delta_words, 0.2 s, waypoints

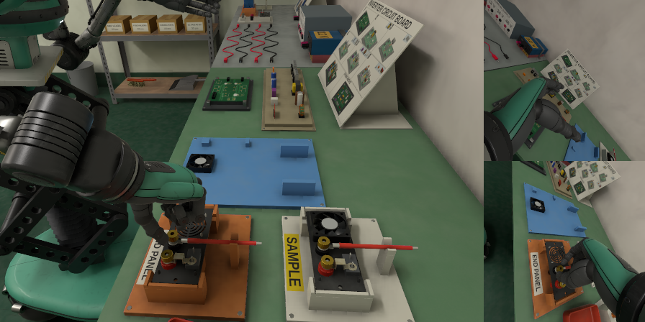R -105 332 330, 0 100 0, 67 0 75, 7, tips 15 31 125, 16 63 125, 7 43 69, -10 41 63, -22 40 56. L -114 131 941, 64 21 -74, -73 -13 -67, 96, tips 15 12 123, 21 -106 124, 4 -106 125, -13 -107 122, -28 -104 102. Camera 399, -1 56 83, 100 3 0

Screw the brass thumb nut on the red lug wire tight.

R up 9 close 1t500500500i500499500m500499503r500500501l500500502 L right 0
